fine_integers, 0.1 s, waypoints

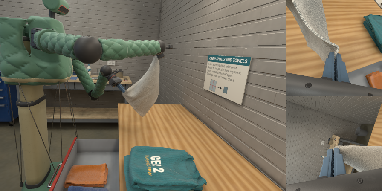R 845 -152 1384, 21 96 -18, 46 -26 -85, 2. L 600 -181 1091, 67 -35 -65, -46 -89 1, 3. Base. Camera 542 -1461 1387, 16 96 -24, 99 -14 7
84508,-15234,138376,-17654,-2771,-5337,231,60013,-18140,109124,26098,-6355,11908,279,0,0,0

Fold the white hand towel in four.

85395,-14777,138097,-17701,-2742,-5214,0,59115,-18240,110103,27028,-5128,11752,185,-4,3,2
